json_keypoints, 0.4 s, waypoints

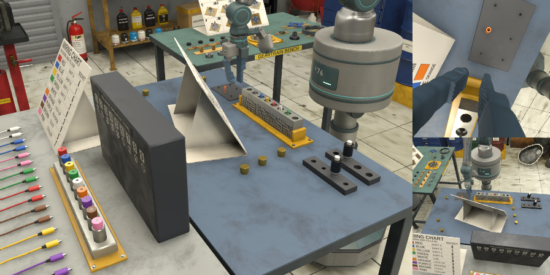R 510 -89 90, -2 1 -100, -100 0 2, 22. Base. Camera 1344 1219 726, -40 -77 -50, -88 48 -2
{"arm": {"points": [512.4, -89.8, 210.2, 531.5, -89.1, 89.9, 489.3, -89.3, 90.6]}, "base": [0.0, 0.0, 0.000]}

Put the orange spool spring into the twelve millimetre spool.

{"arm": {"points": [512.1, -168.0, 177.4, 532.4, -167.6, 57.3, 490.3, -167.8, 57.5]}, "base": [0.0, 0.2, 0.000]}
